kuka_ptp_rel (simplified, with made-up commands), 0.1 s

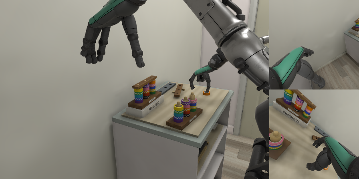R joints 70 83 -84 129 42 -58 66, 441 -292 99, 0 0 -100, 100 -10 0, 68, tips 15 5 125, 24 88 126, 7 88 126, -10 40 66, -22 40 58. L joints 13 87 34 108 89 -95 16, 406 437 422, 0 0 -100, -100 0 0, 96, tips 15 12 123, 21 -106 124, 4 -106 125, -13 -107 122, -28 -104 102. Torso joints 276. Base. Camera 105 811 532, 53 -77 -36, -83 -55 -5

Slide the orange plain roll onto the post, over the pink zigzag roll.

R: PTP_REL {A1 -0.89, A2 1.92, A3 -0.11, A4 -2.28, A5 1.30, A6 3.51, A7 -2.61}
R: GRIP(68.4)
